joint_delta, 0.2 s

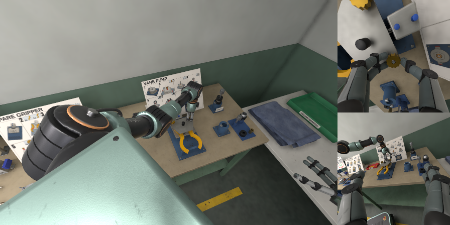R joints 32 18 50 96 -91 12, 600 -177 1147, 16 97 -16, 92 -21 -33, 126, tips 0 -75 146, 12 74 147, -12 74 147. L joints 39 13 44 11 -83 -152, 598 367 969, 0 0 -100, 79 61 0, 24, tips 0 22 145, 12 -20 146, -12 -18 146. Torso joints 945. Base. Head 46 51. Camera 109 54 1701, 44 45 -77, 72 -70 0

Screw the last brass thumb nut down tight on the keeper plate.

R501500498500500499500 L495502524502481501505t500503500i500496500m500496500 B500500500
